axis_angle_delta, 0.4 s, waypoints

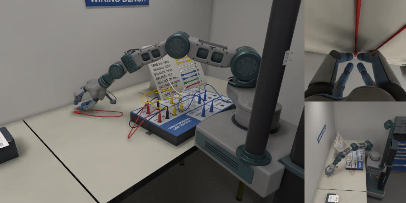R 684 448 854, 46 60 -66, -28 80 53, 23, tips 0 -21 157, 21 0 157, 0 21 158, -21 0 157. Base. Camera -371 663 1317, 79 -46 -41, -50 -86 0

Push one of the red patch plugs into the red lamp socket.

position: 0.0 0.1 -1.1; rotation: 0.88 -0.46 0.09 1.4; gripper: 2.3; thumb: 0.0 0.0 0.0; index: 0.0 0.0 0.0; middle: 0.0 0.0 0.0; ring: 0.0 0.0 0.0
base: 0.0 0.0 0.0
